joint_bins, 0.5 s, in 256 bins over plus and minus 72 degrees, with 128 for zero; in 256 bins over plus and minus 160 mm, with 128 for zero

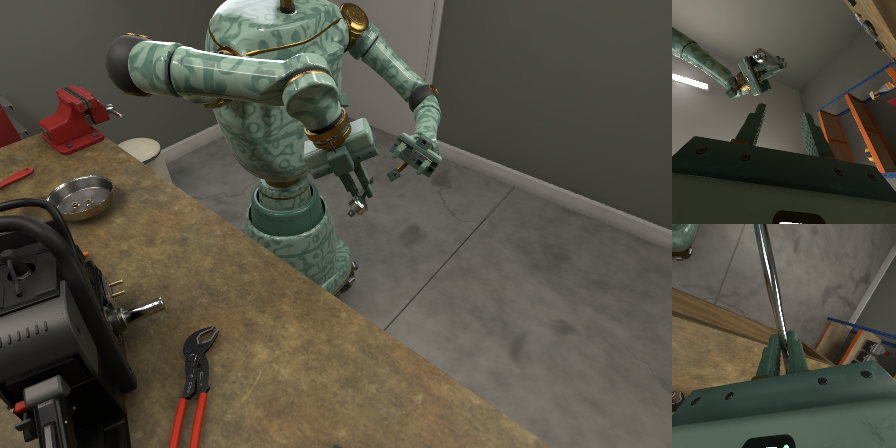R joints -31 130 47 90 147 -77 95, 575 -300 1091, 29 28 -92, 67 62 40, 12. L joints 61 21 -69 92 -140 -22 -131, 546 -101 1037, 33 -86 39, 91 18 -37, 50. Torso joints 258. Camera 922 -754 1537, -49 55 -68, 75 66 -2

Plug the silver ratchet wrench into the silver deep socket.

139 117 110 136 138 90 125 0 128 126 122 136 133 136 135 115 129
